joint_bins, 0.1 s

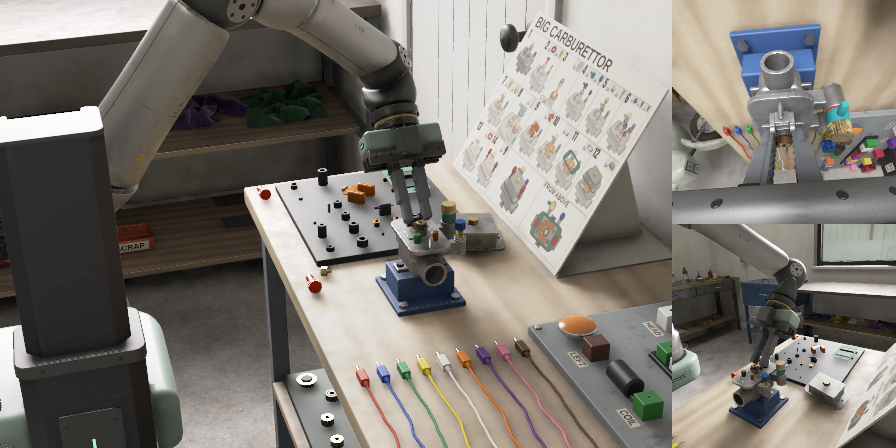R joints 103 31 41 104 -55 83 -40, 54 -476 971, -64 -1 -77, 1 -100 0, 16. Torso joints 463. Camera -1285 -23 1649, 87 -22 -44, -26 -96 -3

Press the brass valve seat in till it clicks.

128 127 128 125 131 130 130 38 128
